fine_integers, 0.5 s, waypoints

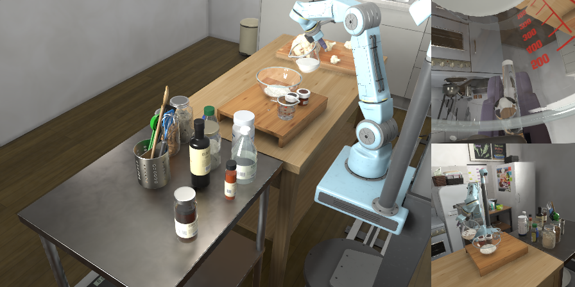R 406 -299 289, -45 -44 -78, 71 -70 -1, 13. Base. Camera -128 1364 969, 45 -68 -58, -83 -55 0
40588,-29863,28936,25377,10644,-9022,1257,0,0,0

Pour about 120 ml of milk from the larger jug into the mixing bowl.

41857,-28582,30394,23952,10067,-11152,25,0,-2,0
